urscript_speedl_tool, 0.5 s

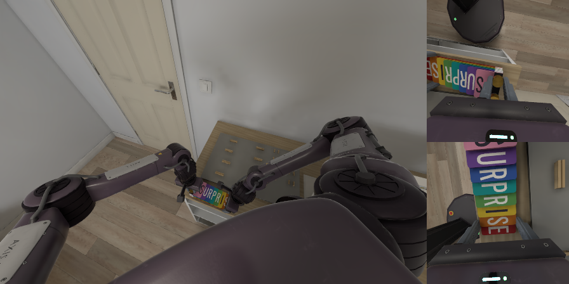R 71 739 204, -22 97 9, 37 0 93, 79. L -105 690 247, 0 100 0, -96 0 27, 22. Base. Head -26 52. Camera 753, 0 78 62, 100 0 0

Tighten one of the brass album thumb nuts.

speedl(in_tool([0.000, 0.000, 0.000, 0.00, 0.00, 0.00]), a=5) # right
rq_move(77) # right
speedl(in_tool([0.000, 0.000, 0.000, 0.00, 0.00, 1.72]), a=5) # left
rq_move(213) # left
set_base([0.000, 0.000, 0.000])
set_head([0.00, 0.00])
